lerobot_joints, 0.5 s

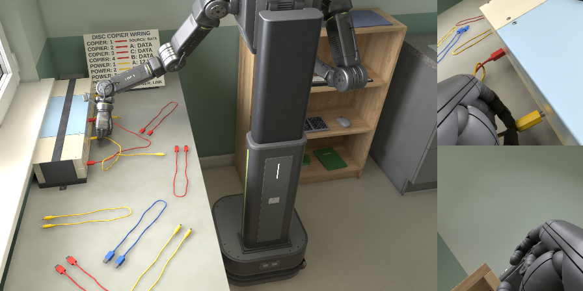R joints -44 7 -6 128 -54 22 42, 337 -105 1047, 83 27 -49, 37 40 84, 12, tips 14 22 90, 14 57 91, 5 36 62, -8 33 56, -18 33 50. L joints 25 25 107 54 -74 -62 105, 60 689 836, -1 25 -97, 100 3 0, 0, tips 12 -32 91, 16 -44 93, 6 -38 54, -9 -36 48, -18 -35 43. Torso joints 895. Base. Camera -1261 459 1783, 77 -15 -62, -19 -98 1
{"right_j1.pos": -44.3, "right_j2.pos": 7.4, "right_j3.pos": -5.7, "right_j4.pos": 128.5, "right_j5.pos": -54.1, "right_j6.pos": 22.3, "right_j7.pos": 41.9, "right_grip.pos": 15, "right_thumb_x.pos": 14.3, "right_thumb_y.pos": 21.9, "right_thumb_z.pos": 90.3, "right_index_x.pos": 14.2, "right_index_y.pos": 57.0, "right_index_z.pos": 91.5, "right_middle_x.pos": 5.4, "right_middle_y.pos": 36.4, "right_middle_z.pos": 62.3, "right_ring_x.pos": -8.3, "right_ring_y.pos": 33.4, "right_ring_z.pos": 55.6, "right_little_x.pos": -18.0, "right_little_y.pos": 32.6, "right_little_z.pos": 50.1, "left_j1.pos": 25.4, "left_j2.pos": 25.0, "left_j3.pos": 106.9, "left_j4.pos": 53.8, "left_j5.pos": -73.9, "left_j6.pos": -62.0, "left_j7.pos": 105.5, "left_grip.pos": 0, "left_thumb_x.pos": 12.3, "left_thumb_y.pos": -32.2, "left_thumb_z.pos": 90.7, "left_index_x.pos": 15.6, "left_index_y.pos": -44.3, "left_index_z.pos": 92.6, "left_middle_x.pos": 5.7, "left_middle_y.pos": -37.7, "left_middle_z.pos": 53.5, "left_ring_x.pos": -8.9, "left_ring_y.pos": -35.8, "left_ring_z.pos": 47.7, "left_little_x.pos": -18.4, "left_little_y.pos": -34.8, "left_little_z.pos": 43.2, "t1.pos": 895.3, "forward.pos": 0.0, "left.pos": 0.0, "turn_left.pos": 0.0}

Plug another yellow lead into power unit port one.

{"right_j1.pos": -44.2, "right_j2.pos": 7.3, "right_j3.pos": -5.8, "right_j4.pos": 128.5, "right_j5.pos": -54.2, "right_j6.pos": 22.2, "right_j7.pos": 41.8, "right_grip.pos": 16, "right_thumb_x.pos": 14.3, "right_thumb_y.pos": 21.8, "right_thumb_z.pos": 90.3, "right_index_x.pos": 14.2, "right_index_y.pos": 57.1, "right_index_z.pos": 91.0, "right_middle_x.pos": 5.4, "right_middle_y.pos": 36.1, "right_middle_z.pos": 62.8, "right_ring_x.pos": -8.3, "right_ring_y.pos": 33.4, "right_ring_z.pos": 55.6, "right_little_x.pos": -17.9, "right_little_y.pos": 32.6, "right_little_z.pos": 50.2, "left_j1.pos": 24.5, "left_j2.pos": 27.7, "left_j3.pos": 106.5, "left_j4.pos": 49.4, "left_j5.pos": -74.4, "left_j6.pos": -61.8, "left_j7.pos": 107.5, "left_grip.pos": 0, "left_thumb_x.pos": 17.8, "left_thumb_y.pos": -49.5, "left_thumb_z.pos": 79.6, "left_index_x.pos": 20.1, "left_index_y.pos": -27.7, "left_index_z.pos": 79.2, "left_middle_x.pos": 5.7, "left_middle_y.pos": -37.7, "left_middle_z.pos": 53.5, "left_ring_x.pos": -9.1, "left_ring_y.pos": -36.0, "left_ring_z.pos": 47.6, "left_little_x.pos": -17.8, "left_little_y.pos": -35.0, "left_little_z.pos": 43.9, "t1.pos": 895.4, "forward.pos": 0.0, "left.pos": 0.1, "turn_left.pos": 0.0}
